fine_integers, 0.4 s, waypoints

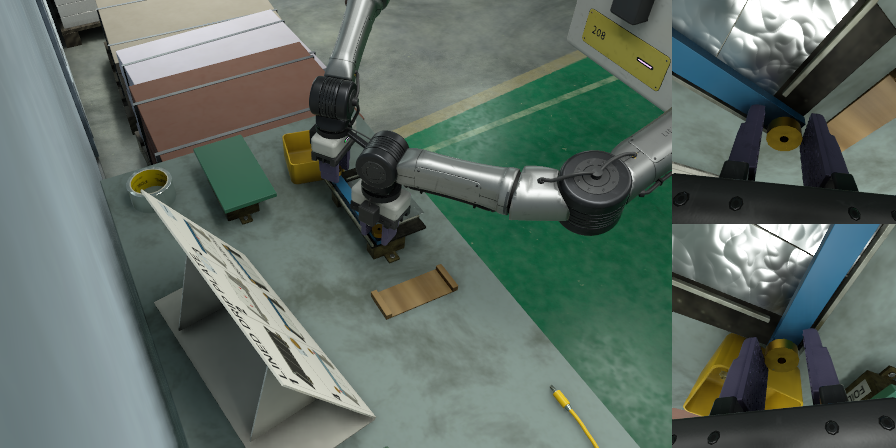R 627 -148 946, 0 0 -100, 81 59 0, 33. L 625 38 942, 0 -1 -100, -48 87 -1, 33. Base. Camera 1030 737 1806, -29 -63 -72, -90 43 -1
62651,-14835,94557,-14151,-28000,22,3316,62452,3834,94166,7858,-30389,140,3316,0,0,0

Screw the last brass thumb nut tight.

62629,-14863,94467,-602,-31422,-35,3316,62437,3783,94164,20236,-23972,28,3316,-1,5,-1
